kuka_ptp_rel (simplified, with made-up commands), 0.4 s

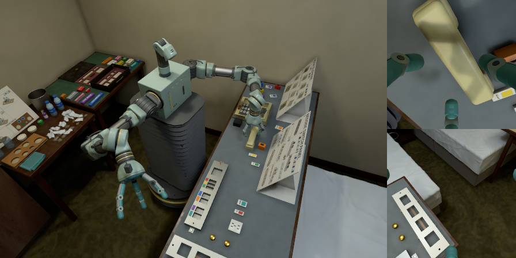R joints 153 82 -113 88 -142 91 -58, 485 -684 436, 76 -43 -49, -64 -63 -44, 142, tips 0 -82 147, 71 41 147, -71 41 147. L joints 86 29 -84 91 -132 116 34, 531 132 75, -1 0 -100, 98 17 -1, 71, tips 0 43 147, 38 -22 146, -38 -22 147. Torso joints 290. Base. Camera 876 -893 1182, -42 56 -71, 83 56 -6

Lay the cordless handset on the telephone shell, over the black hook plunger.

R: PTP_REL {A1 -0.08, A2 -0.01, A3 -0.02, A4 -0.11, A5 0.08, A6 -0.13, A7 0.01}
L: PTP_REL {A1 -0.04, A2 -0.14, A3 -0.08, A4 -0.15, A5 -0.08, A6 -0.03, A7 0.39}
L: GRIP(70.5)
